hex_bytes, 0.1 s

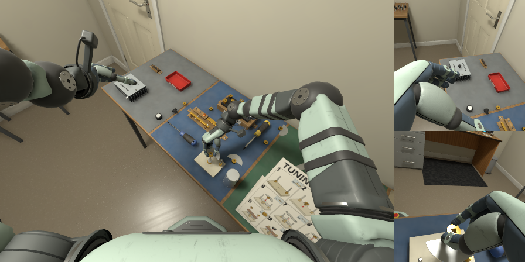R 57 649 293, 4 85 -52, -100 -1 -9, 7, tips 14 26 105, 13 53 106, 6 38 55, -8 36 49. L -197 314 361, 58 63 51, 76 -19 -62, 81, tips 13 10 103, 18 -89 104, 3 -89 105, -11 -90 102. Base. Head 0 58. Camera 747, 0 85 53, 100 0 0

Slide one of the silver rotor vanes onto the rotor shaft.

7FA803809800800800FFF800800800800800800800800800800800800800800800800800800000800800800800800800800800800800800800800800800800800
